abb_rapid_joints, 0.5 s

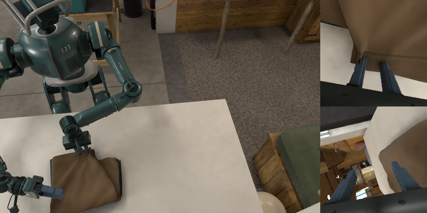R joints 68 29 -69 58 -46 43 18, 671 -70 144, 39 87 -31, -13 -28 -95, 70. L joints 75 17 -84 91 -110 91 72, 467 17 51, 10 1 -99, -2 -100 -1, 28. Torso joints 350. Base. Camera 1024 226 1086, -55 17 -82, 29 96 0
T_ROB_R: MoveAbsJ [68.0,29.0,-68.7,57.7,-46.5,42.9,17.8], vmax, fine, tool0;
T_ROB_R: g_MoveTo 69.9;
T_ROB_L: MoveAbsJ [75.3,16.5,-83.7,91.4,-109.8,91.0,72.5], vmax, fine, tool0;
T_ROB_L: g_MoveTo 27.9;
Set_torso [349.7];
Set_base [0.0,0.0,0.0];

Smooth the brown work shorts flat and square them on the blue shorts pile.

T_ROB_R: MoveAbsJ [68.0,28.9,-68.7,57.7,-46.5,42.9,17.8], vmax, fine, tool0;
T_ROB_L: MoveAbsJ [75.4,17.8,-83.9,92.2,-109.9,91.0,71.9], vmax, fine, tool0;
T_ROB_L: g_MoveTo 40.3;
Set_base [0.0,0.1,0.0];
